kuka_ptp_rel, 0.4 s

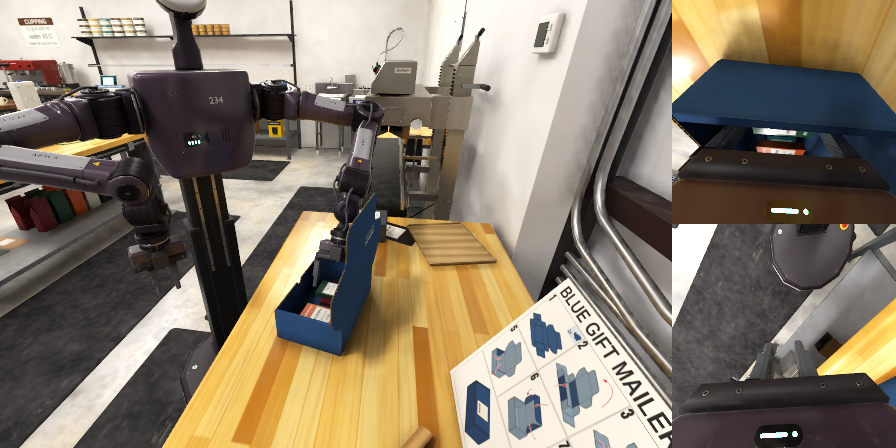R joints 86 58 -108 131 -75 -16 161, 317 -201 94, 0 0 -100, 0 100 0, 30. L joints 74 56 -103 101 -41 -8 74, 494 174 40, 24 -34 -91, 81 58 0, 104. Torso joints 847. Base. Camera 1077 -217 596, -74 50 -46, 56 83 0

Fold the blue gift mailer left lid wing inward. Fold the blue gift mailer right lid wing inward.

R: PTP_REL {A1 1.66, A2 9.40, A3 1.32, A4 4.09, A5 3.25, A6 0.55, A7 -28.35}
R: GRIP(33.6)
L: PTP_REL {A1 6.04, A2 4.70, A3 4.62, A4 7.11, A5 -9.47, A6 2.48, A7 3.74}
